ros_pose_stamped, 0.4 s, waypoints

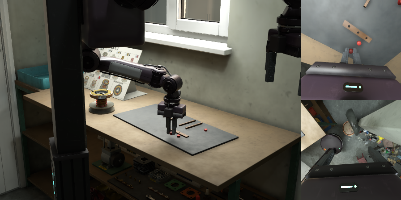R 343 -496 1227, 0 0 -100, 0 -100 0, 110. L 336 172 839, 0 0 -100, 72 -69 0, 13. Base. Camera -236 -1201 1466, 31 90 -31, 94 -33 0
right_pose: {position: {x: 0.3432, y: -0.4957, z: 1.2266}, orientation: {x: -1.000, y: 0.000, z: 0.001, w: 0.001}}
right_gripper: {position: 0.1100}
left_pose: {position: {x: 0.3357, y: 0.1718, z: 0.8394}, orientation: {x: -0.920, y: -0.392, z: 0.000, w: 0.002}}
left_gripper: {position: 0.0127}
base: {forward: 0.0000, left: 0.0000, turn_left: 0.000}

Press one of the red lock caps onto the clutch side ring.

right_pose: {position: {x: 0.3431, y: -0.4958, z: 1.2265}, orientation: {x: -1.000, y: 0.000, z: 0.000, w: 0.000}}
left_pose: {position: {x: 0.3357, y: 0.1737, z: 0.8488}, orientation: {x: -0.919, y: -0.394, z: -0.001, w: 0.001}}
left_gripper: {position: 0.0000}
base: {forward: 0.0000, left: -0.0001, turn_left: 0.000}
